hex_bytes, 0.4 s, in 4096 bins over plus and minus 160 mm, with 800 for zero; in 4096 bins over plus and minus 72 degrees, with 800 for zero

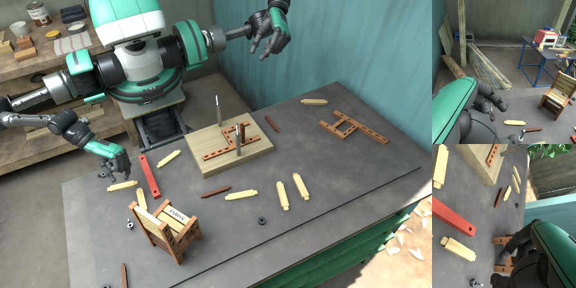R -357 699 525, 7 87 -49, 99 -1 13, 11, tips 15 28 125, 16 66 125, 6 44 74, -10 40 66, -21 39 59. L 80 466 770, -62 68 -38, -44 10 89, 22, tips 15 -21 124, 15 -73 125, 6 -44 75, -10 -40 66, -21 -39 60. Base. Camera 843, -7 74 67, 100 9 0

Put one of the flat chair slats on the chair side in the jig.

800800800800800800E22800800800800800800800800800800800800800800800AAB8A093C822752991C45800800800800800800800800800800800800800800800800800800
